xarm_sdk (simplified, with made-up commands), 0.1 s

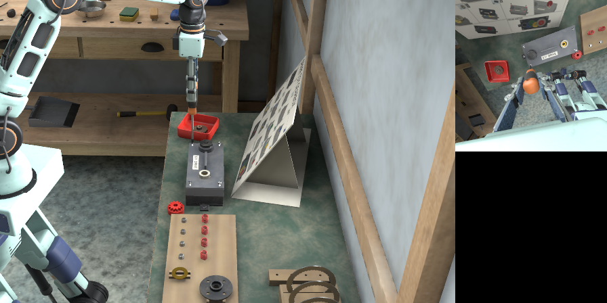R 400 388 247, -1 0 -100, 17 -99 0, 32. Base. Camera 799 -1054 1051, -16 81 -56, 98 22 3
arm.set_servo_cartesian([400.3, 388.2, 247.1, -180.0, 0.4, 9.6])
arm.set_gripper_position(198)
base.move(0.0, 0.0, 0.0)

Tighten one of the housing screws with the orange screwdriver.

arm.set_servo_cartesian([399.0, 390.0, 242.1, -180.5, 0.3, -20.4])
arm.set_gripper_position(139)
base.move(-0.1, 0.2, 0.0)
